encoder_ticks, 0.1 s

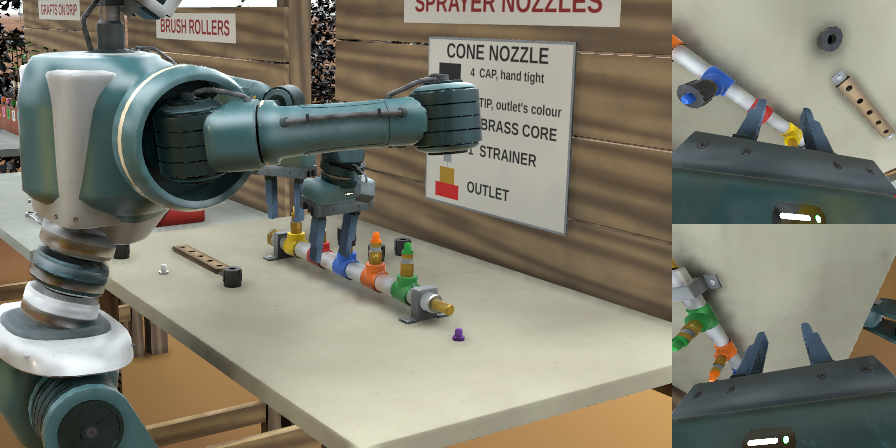R joints 97 35 -100 120 -86 70 -12, 356 -53 125, -2 21 -98, -99 -11 0, 48. L joints 102 54 -107 109 -86 81 -99, 439 243 124, 1 0 -100, -47 88 -1, 48. Torso joints 387. Base. Camera -441 -1351 499, 52 83 -21, 85 -53 0
3149,2444,910,3417,1072,2846,1912,48,3211,2664,829,3284,1074,2965,926,48,387,0,0,2048

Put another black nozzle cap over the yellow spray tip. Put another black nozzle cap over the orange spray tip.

3121,2342,920,3373,1044,2815,1974,48,3221,2777,808,3349,1047,2968,1086,48,387,0,0,2048
